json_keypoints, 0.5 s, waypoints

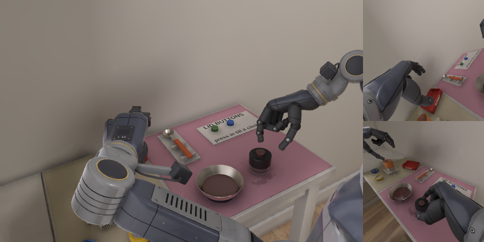R 401 -73 915, -7 57 -82, 99 13 0, 23, tips 15 21 124, 15 73 125, 7 44 74, -10 40 66, -22 39 60. L 541 191 985, 49 -41 -77, -53 56 -64, 72, tips 15 -3 124, 23 -90 125, 6 -91 125, -10 -40 66, -22 -39 59. Base. Camera 87 460 1358, 65 -54 -53, -67 -73 -7
{"right": {"points": [409.3, -141.0, 1013.2, 379.3, -75.7, 914.6, 422.0, -70.0, 914.8], "thumb": [15.0, 20.6, 124.3], "index": [15.0, 73.4, 125.4], "middle": [6.5, 44.0, 74.1], "ring": [-10.1, 40.3, 66.2], "little": [-21.5, 38.8, 59.6]}, "left": {"points": [481.7, 240.9, 1077.2, 516.4, 217.1, 955.8, 564.9, 165.4, 1014.7], "thumb": [15.0, -3.3, 124.5], "index": [23.5, -90.3, 125.4], "middle": [6.4, -90.5, 125.1], "ring": [-9.8, -40.5, 65.9], "little": [-21.6, -39.4, 59.0]}, "base": [0.0, 0.0, 0.000]}

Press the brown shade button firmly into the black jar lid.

{"right": {"points": [420.2, -232.4, 1043.2, 374.7, -169.3, 944.6, 448.4, -159.5, 944.9], "thumb": [15.0, -0.3, 124.3], "index": [15.0, 94.4, 125.4], "middle": [6.5, 43.9, 74.1], "ring": [-10.2, 40.3, 65.7], "little": [-21.3, 38.7, 59.6]}, "left": {"points": [481.2, 240.3, 1077.0, 515.9, 217.1, 955.4, 564.4, 165.0, 1014.2], "thumb": [14.6, -3.3, 124.0], "index": [23.4, -90.1, 125.5], "middle": [5.8, -89.8, 125.1], "little": [-21.6, -39.5, 58.6]}, "base": [-0.3, 0.3, 0.000]}
